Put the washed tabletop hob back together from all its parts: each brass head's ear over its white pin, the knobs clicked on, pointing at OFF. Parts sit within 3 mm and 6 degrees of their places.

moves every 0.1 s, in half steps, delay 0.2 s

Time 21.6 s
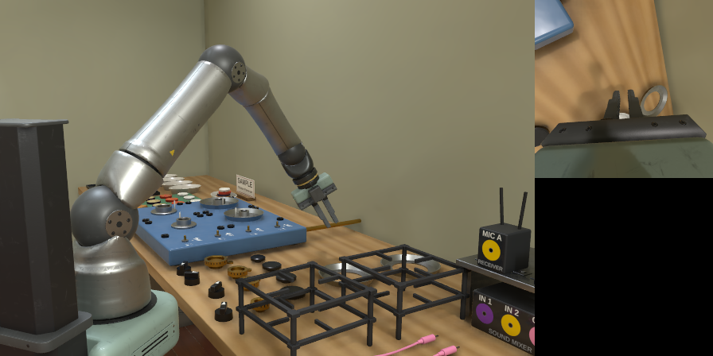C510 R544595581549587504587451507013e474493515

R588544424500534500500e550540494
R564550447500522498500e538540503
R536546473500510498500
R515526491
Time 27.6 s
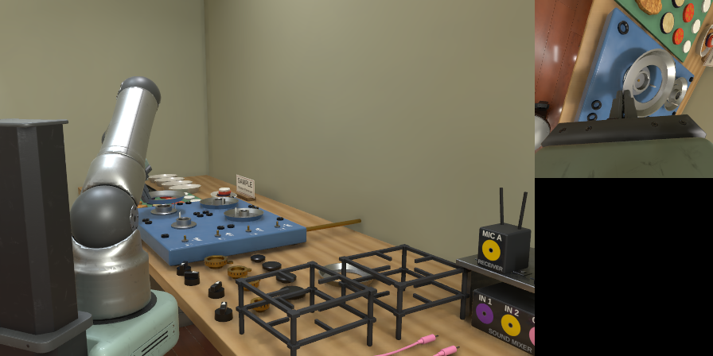C510 R401591647527587542546451574001e423508547

hold
R500516502
R500532504500500498500
R500540502498500498500
R500538500
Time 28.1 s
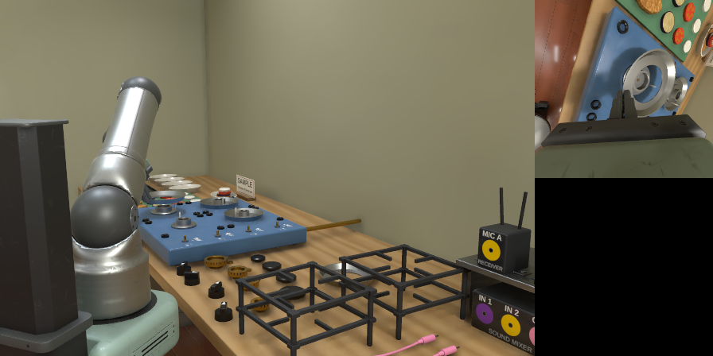C510 R401592647527587541546451574001e423508547

R500530500
R500522500
R500510500
hold
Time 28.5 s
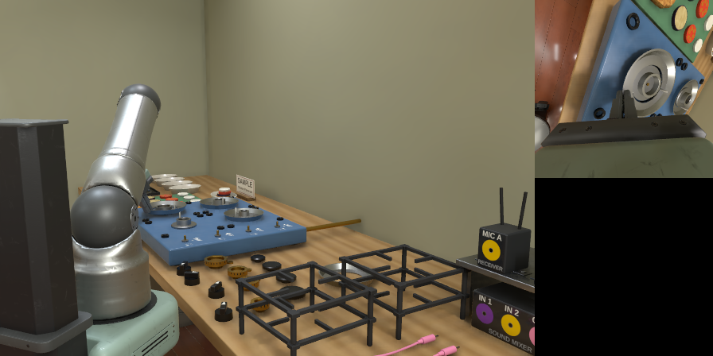C510 R402600648527587540545451575001e422512550

hold
R500500500500500500512
hold
hold
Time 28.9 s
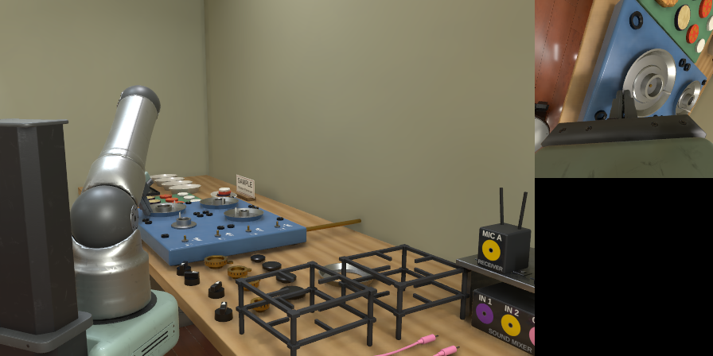C510 R401602648527587540545451575001e422513550

hold
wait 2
R496486494
R493468487
R496444478500502500500
